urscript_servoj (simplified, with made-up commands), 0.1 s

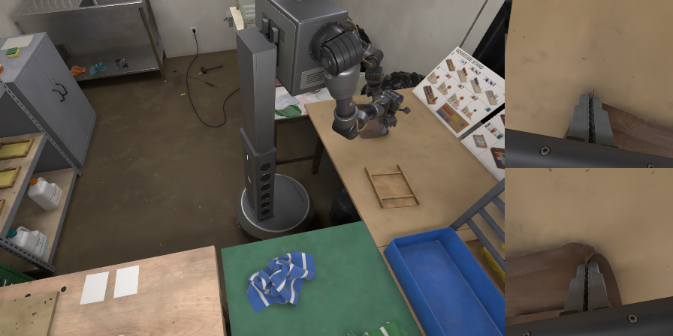R joints 16 -1 -17 78 8 -86 23, 532 -168 857, 14 -3 -99, -25 -97 0, 2. L joints 66 -5 -118 40 -39 -10 126, 638 37 863, 33 -9 -94, -25 -97 0, 3. Torso joints 945. Base. Camera -466 -912 1864, 21 60 -77, 93 -37 -4
right: servoj([0.2826, -0.0242, -0.3040, 1.3545, 0.1422, -1.5090, 0.4091])
right: rq_move(250)
left: servoj([1.1486, -0.0932, -2.0603, 0.6908, -0.6864, -0.1672, 2.2040])
left: rq_move(247)
set_torso([0.945])
set_base([0.000, 0.000, 0.0000])

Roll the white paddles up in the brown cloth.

right: servoj([0.2797, -0.0170, -0.3162, 1.3743, 0.1472, -1.5172, 0.4148])
right: rq_move(255)
left: servoj([1.1561, -0.0852, -2.0556, 0.7121, -0.6934, -0.1762, 2.2095])
left: rq_move(243)
set_base([0.000, 0.000, 0.0001])
